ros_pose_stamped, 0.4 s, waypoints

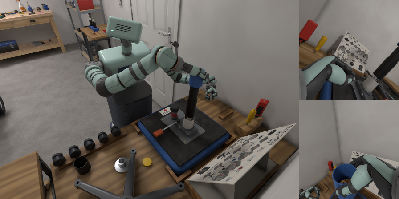R 594 149 465, -24 70 -67, 95 32 0, 59, tips 13 1 105, 17 72 105, 3 73 105. L 515 360 187, 16 -98 -9, -99 -17 0, 0, tips 12 -34 104, 18 -42 105, 4 -41 105. Base. Camera 1040 -335 839, -68 36 -64, 49 87 -3
right_pose: {position: {x: 0.5943, y: 0.1492, z: 0.4653}, orientation: {x: -0.531, y: -0.745, z: -0.236, w: 0.328}}
right_gripper: {position: 0.0589}
right_thumb: {thumb_x: 0.0127, thumb_y: 0.0014, thumb_z: 0.1047}
right_index: {index_x: 0.0173, index_y: 0.0724, index_z: 0.1055}
right_middle: {middle_x: 0.0031, middle_y: 0.0734, middle_z: 0.1055}
left_pose: {position: {x: 0.5147, y: 0.3604, z: 0.1869}, orientation: {x: 0.563, y: -0.476, z: 0.516, w: 0.437}}
left_gripper: {position: 0.0000}
left_thumb: {thumb_x: 0.0121, thumb_y: -0.0344, thumb_z: 0.1038}
left_index: {index_x: 0.0183, index_y: -0.0418, index_z: 0.1049}
left_middle: {middle_x: 0.0039, middle_y: -0.0412, middle_z: 0.1047}
base: {forward: 0.0000, left: 0.0000, turn_left: 0.000}

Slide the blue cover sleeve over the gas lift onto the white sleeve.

right_pose: {position: {x: 0.5943, y: 0.1469, z: 0.4454}, orientation: {x: -0.529, y: -0.743, z: -0.236, w: 0.334}}
right_gripper: {position: 0.0440}
right_thumb: {thumb_x: 0.0131, thumb_y: 0.0114, thumb_z: 0.1052}
right_index: {index_x: 0.0170, index_y: 0.0655, index_z: 0.1055}
right_middle: {middle_x: 0.0032, middle_y: 0.0706, middle_z: 0.1053}
left_pose: {position: {x: 0.5147, y: 0.3604, z: 0.1869}, orientation: {x: 0.563, y: -0.474, z: 0.515, w: 0.439}}
left_thumb: {thumb_x: 0.0128, thumb_y: -0.0369, thumb_z: 0.1032}
left_index: {index_x: 0.0173, index_y: -0.0397, index_z: 0.1041}
left_middle: {middle_x: 0.0033, middle_y: -0.0402, middle_z: 0.1049}
base: {forward: -0.0004, left: 0.0001, turn_left: 0.000}
